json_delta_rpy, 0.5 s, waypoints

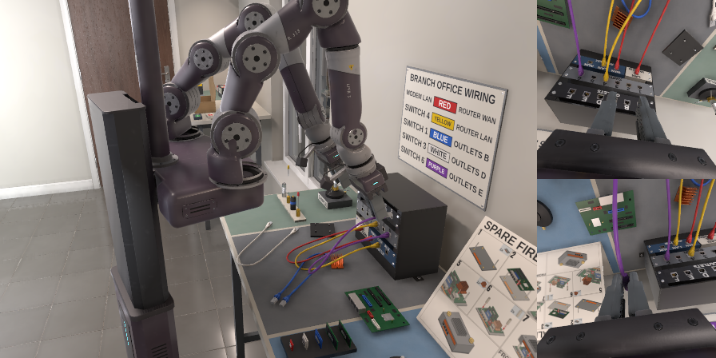R 368 -318 263, 39 -11 -92, 26 97 0, 12. L 435 -97 254, 44 -9 -89, 20 98 0, 32. Base. Camera -321 -1008 735, 45 81 -38, 87 -50 -2

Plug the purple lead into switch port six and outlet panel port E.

{"right": {"position": {"x": 51.6, "y": 116.3, "z": -5.3}, "rotation": {"roll": 0.6, "pitch": 1.5, "yaw": -0.4}, "grip": 0.00}, "left": {"position": {"x": -16.4, "y": 154.9, "z": 2.3}, "rotation": {"roll": 0.3, "pitch": -1.4, "yaw": 5.4}}}
